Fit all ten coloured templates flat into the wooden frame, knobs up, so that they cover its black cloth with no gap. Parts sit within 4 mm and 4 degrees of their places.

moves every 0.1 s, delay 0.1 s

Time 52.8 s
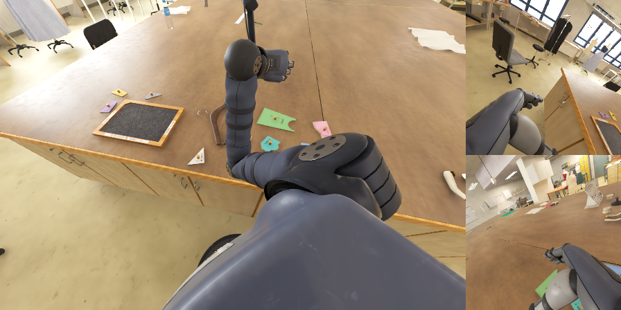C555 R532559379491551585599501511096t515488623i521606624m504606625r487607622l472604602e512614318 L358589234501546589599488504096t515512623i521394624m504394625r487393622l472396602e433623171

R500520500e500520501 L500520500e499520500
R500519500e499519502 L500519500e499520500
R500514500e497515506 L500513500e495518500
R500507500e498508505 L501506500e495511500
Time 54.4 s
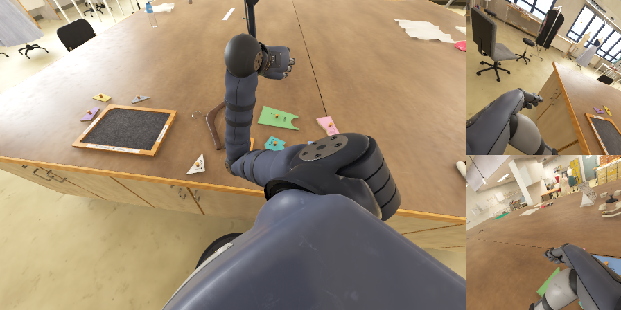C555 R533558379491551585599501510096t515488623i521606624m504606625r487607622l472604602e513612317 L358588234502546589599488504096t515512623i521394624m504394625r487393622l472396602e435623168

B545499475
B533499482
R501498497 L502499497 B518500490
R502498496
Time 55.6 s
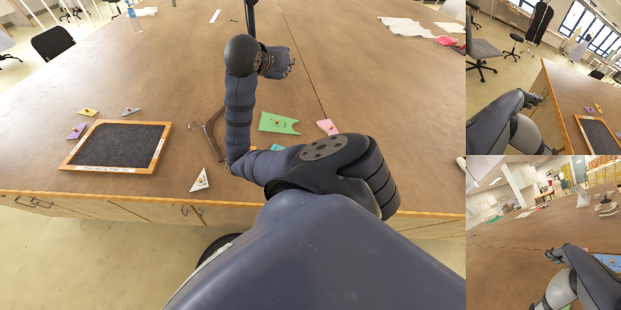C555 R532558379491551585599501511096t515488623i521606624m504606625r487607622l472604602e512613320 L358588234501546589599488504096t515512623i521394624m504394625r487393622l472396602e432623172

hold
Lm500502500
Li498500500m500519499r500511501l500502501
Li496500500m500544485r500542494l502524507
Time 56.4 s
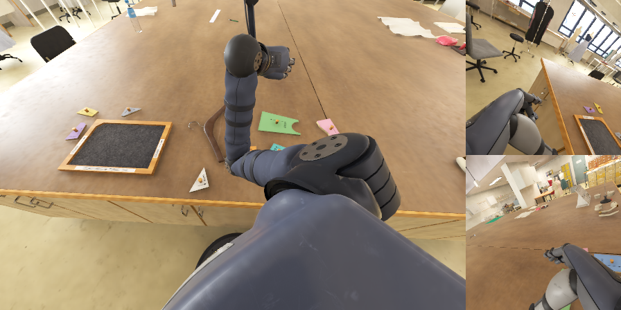C555 R532558379491551585599501511096t515488623i521606624m504606625r487607622l472604602e512613320 L358588234501546589599488505072t515512623i516396624m506455584r490460579l478460585e432623171

Lm500501494
Lm500500496r500500498l500498495
Rm500498500 Lr500499496l501499497
Ri498500500m500481499r500489501l500498501
Ri496500500m500456485r500458494l502476507 Lr500500498l500500499
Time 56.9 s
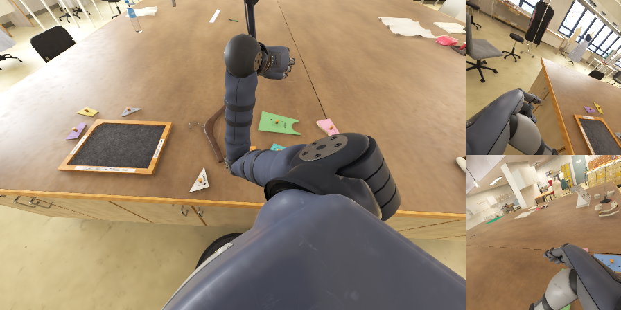C555 R532558379491551585599501511096t515488623i521606624m504604625r487606622l472604602e512613320 L358588234501546589599488504072t515512623i515394624m506456575r490460568l479461560e432623171

Ri495500500m502446462r502437467l506446496 Lr500500499
Rm502461457r503451448l507440468
Ri498500500m502484470l504463455
Rl501490466
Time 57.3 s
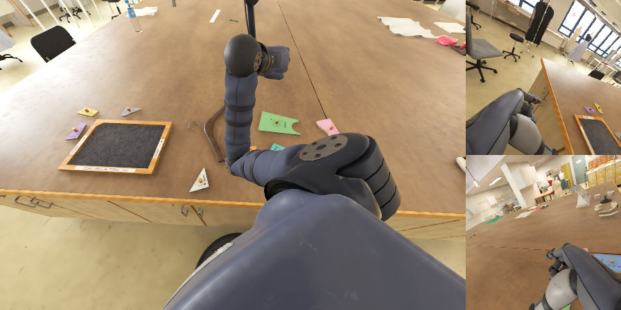C555 R532558379491551585599501510073t515488623i516604624m505548590r489542589l477548596e512613320 L358588234501546589599488504072t515512623i515394624m506456575r490460566l479461560e432623171

Rm500499494l500500487
Rt500501500i500499500m500500496r500501495l501501494 Lt500499500i500501500
R504504504t500509501i500491501m500500497 Lt500491502i500509502
R510510511499499500500t500514501i500488501 Lt500488501i500512501
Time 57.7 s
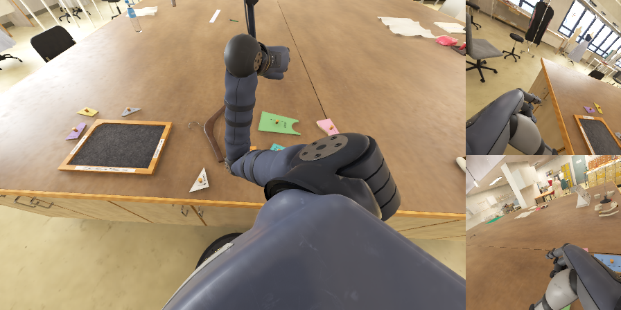C555 R532558379491551585599501511071t515488623i515605624m506544576r490540569l479538562e512613320 L358588234501546589599488504071t515512623i515395624m506456575r490460566l479461560e432623171

R515516524498496500500t500515501i500485501 Lt500486501i500515501
R519520537498494500500t500513500i500486500 Lt500489500i500512500
R525522544497492499500t500513500i500487500e524506505 Lt500489500i500512500
R532521544496490499500t500513500i500488500e529504510 Lt500488500i500512500
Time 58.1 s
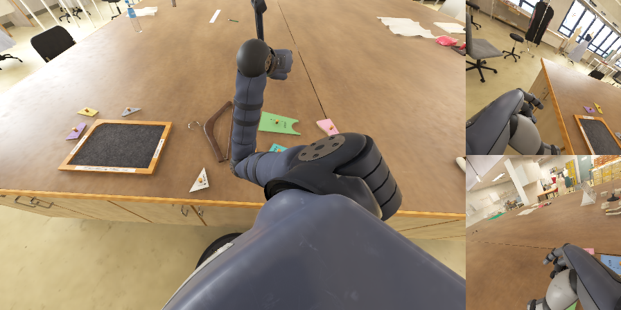C555 R539565391485554583599501517042t515507624i515585625m506544574r490540566l479539560e520616320 L358588234501546589599488504045t515495625i515414625m506456575r490460566l479461560e432623171

R543523533496490499500t500502500i500498500e532505507 Lt500489500i500511500
R553526517496490499500t501512499i501488499m500500498r500500498l500501499e535509499 Lt500490500i500505500
R558528503496490498500t500501500i500496500m500499500r499500500l500501500e537512493 Lt500501500
R559528494496490498500t499503500m500500501r500500501e537512489 Lt500490498i501514497m500500498r500500498l500500498
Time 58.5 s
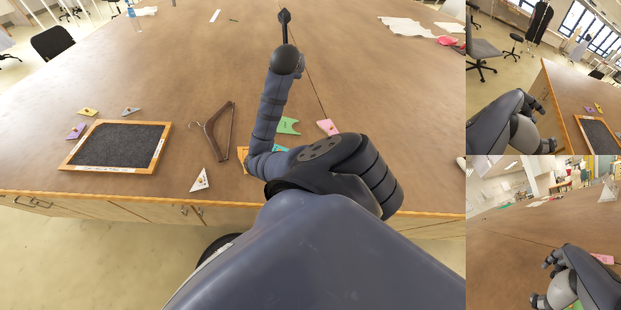C555 R558576403474559576595501532025t516519624i516573625m506544573r490540565l479539559e534619320 L358588234502546589599488504026t515482625i515425626m506456575r490460566l479461560e432623171

R558530488496490498500t500508499i500492499m500500501r500500501e536512485 Lt500498500i500502500m500500499r499500500l501500500
R555532483496490498500t501524495i502477494m500500497r500500497l500500498e535512481 Lt501486498i501512498m500500499r500500499l500500499
R552535480496489498500t500505499i500496499m500500499r500500499l500499500 Lt500502500i499494501m500500501r500500501l500500501
R549537478496487497500t500492501i499511502m500500501r500500501
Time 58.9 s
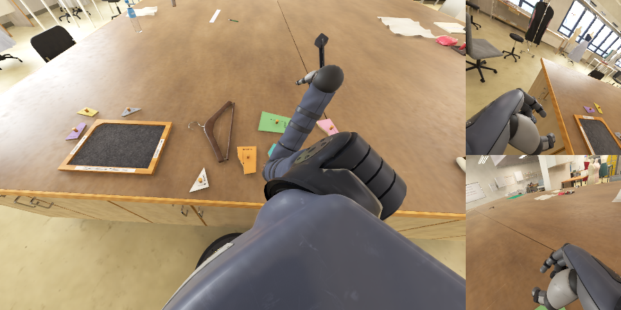C555 R579588398466564569590501544009t516529623i516562623m506543573r490540566l479540559e546623315 L358588234502546589599488504017t515476624i516432625m506456573r490460566l479461559e432623171

R547539481495487496500t499486503 Lt499506501
R547541487495487496500r500500501
R549541494495486496500
R551540500496486496500
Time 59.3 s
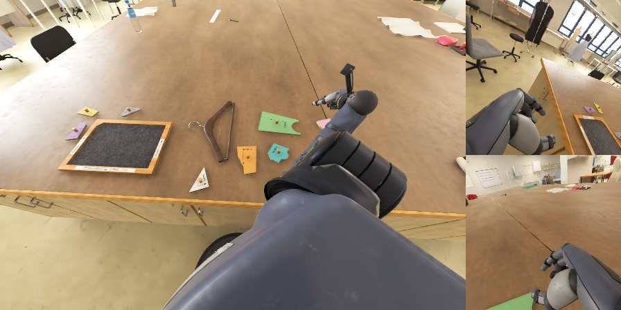C555 R600605390456570556579500561022t515521624i515573625m506543574r490540566l479539560e560626306 L358588234502546589599488504023t515480624i515427625m506456574r490460566l478461560e432623171

R552539504496487496500
R550538506496487496500
R544536506497490496500
R536535505498494497500
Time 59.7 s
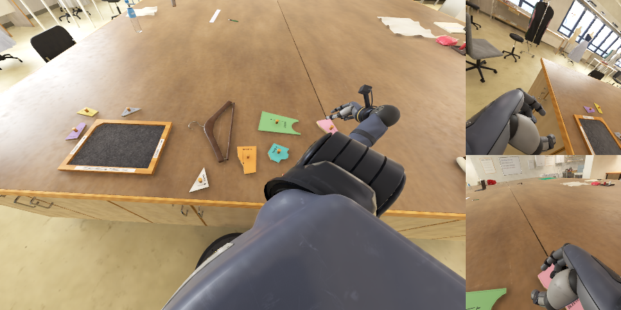C555 R624624391449576540563500578024t515520625i515573625m506543574r490540566l479539560e581619304 L358587234502546589599488504023t515480624i515427625m506456574r490460566l478461560e431623171

R523531504499497498500
R510524502
R503515501
R500507500
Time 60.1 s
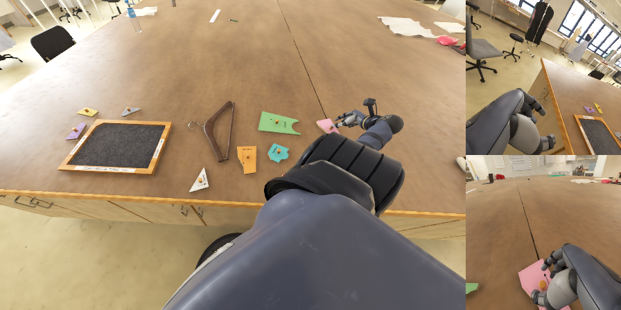C555 R633636392449577537559500581024t515520625i515573625m506543574r490540566l479539560e584617304 L358587234501546589599488504023t515480624i515427625m506456574r490460566l478461560e431623171

hold
hold
R500501501t500503500i499499500
R501505501t500507500i499495500
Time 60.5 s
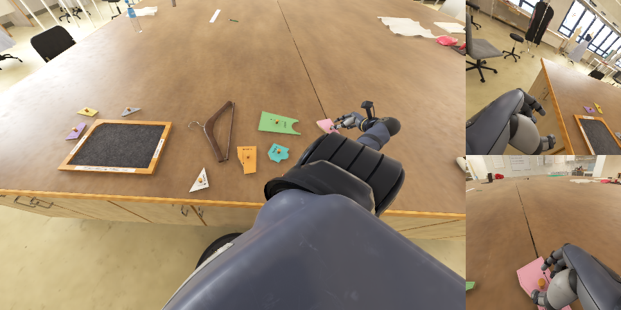C555 R633637392449578537559500580024t515520625i515573625m506543574r490540566l479539560e584617304 L358588234501546589599488504023t515480624i515427625m506456574r490460566l478461560e432623171

R502510502i500495500
R502512501t500506500i500494500
R501511500t500505500i500494500
R500508500t500505500i500494500
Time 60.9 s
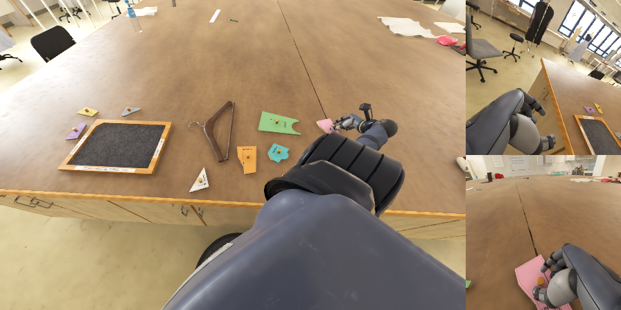C555 R633641392449578537559500580013t515528625i515568626m506543574r490540566l479539560e584617304 L358588234501546589599488504023t515480624i515427625m506456574r490460566l478461560e432623171

R500505500t500505500i500494500
Rt500505500i501494500
R500501500t500506500i501494500
Rt500506500i501494500
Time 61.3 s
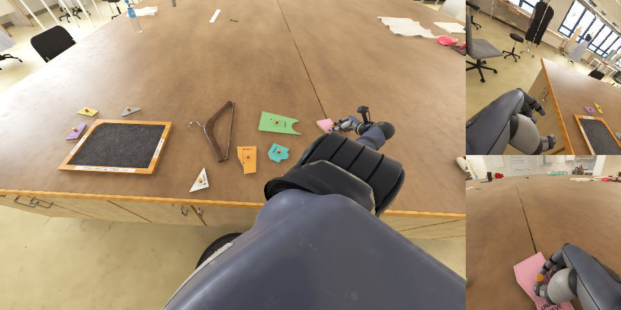C555 R634643393449578537559500580004t515533625i516560626m506543574r490540566l479539560e584617304 L358588234501546589599488504023t515480624i515427625m506456574r490460566l478461560e432623171

Rt500504499i500496499
Rt501508497i501492497m500500498r500500498l500501498
R500499500t501512495i502488495m500500497r500500497l501500497
R500491500m500500497r500500497l501501497
R499481500t501512496m500500497r500500497l501501497
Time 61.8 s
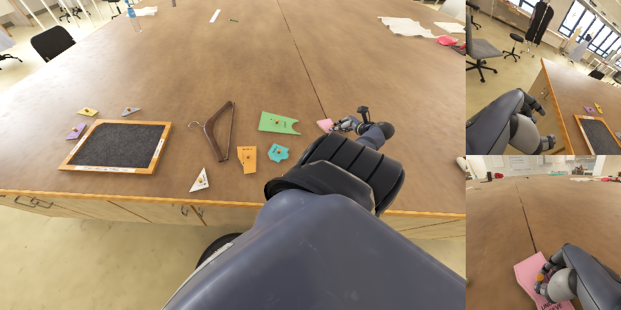C555 R633643392449578537560500580002t515534624i516558625m506544572r490540564l479539557e584617304 L358588234501546589599488504023t515480624i515427625m506456574r490460566l478461560e432623171

R491471498m500500497r500500497
R480466496m500500497r500500497l500500498
R463474494m500500497r500500497l500500498e478514495
R450486492499501500500
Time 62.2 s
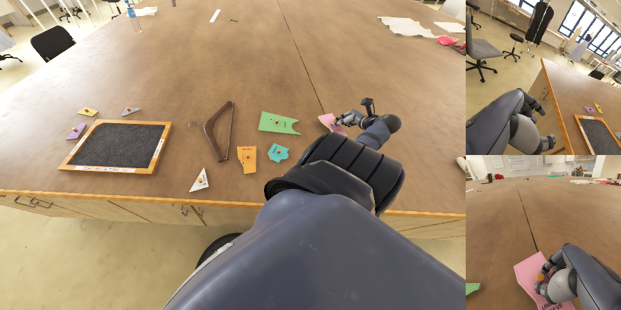C555 R629632392450578538560500580002t515535624i516558625m506544569r490540561l479540555e583618303 L358587234501546589599488505023t515480624i515427625m506456574r490460566l478461560e431623171

R443494491m500500497r500501497l500501498
R441498490500501500500
R441500490t502512496m500500497l500501498
R441500491500501501500r500501499
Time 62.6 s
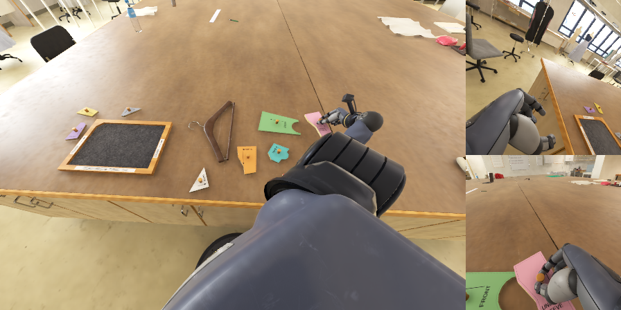C555 R603629387452579538562500579002t515535624i516558625m506544565r490541557l478541552e562629296 L358588234501547589599488505023t515480624i515427625m506456574r490460566l478461560e432623171

R441500493
R441500494m500501498r499501499e455507486
R441500496500501501500e454504487
R441500498e458502486
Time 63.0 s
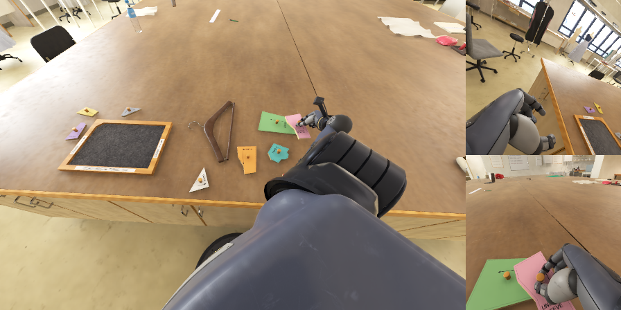C555 R578629384452578539563500578002t515535624i516558625m506545563r490542556l478541551e543632289 L358588234501547589599488505023t515480624i515427625m506456574r490460566l478461560e432623171

R441500501500501500500e477503479
R441500503e498503474
R442500503e510503476
R442500503500500501500e514502483
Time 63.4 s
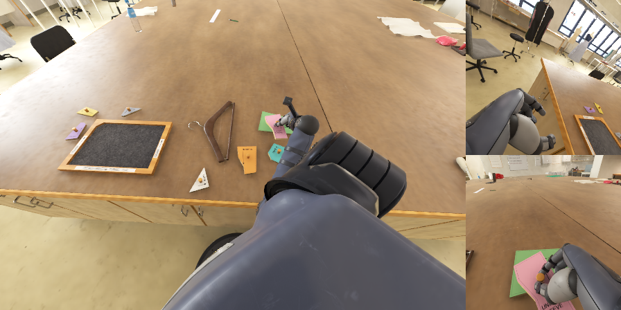C555 R552629385453579540564500577002t515535624i516558625m506545562r490542556l478541551e539633280 L358588234501546589599488505023t515480624i515427625m506456574r490460566l478461560e432623171

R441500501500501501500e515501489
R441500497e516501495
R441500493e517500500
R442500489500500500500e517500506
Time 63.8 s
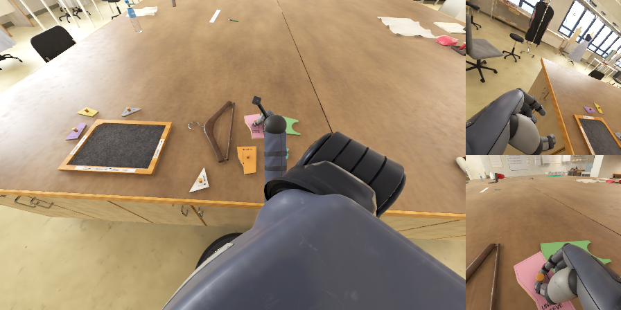C555 R527629384453578540565500576002t515535624i516558625m506545562r490542556l478541551e545633277 L358588234501546589599488505023t515480624i515427625m506456574r490460566l478461560e432623171

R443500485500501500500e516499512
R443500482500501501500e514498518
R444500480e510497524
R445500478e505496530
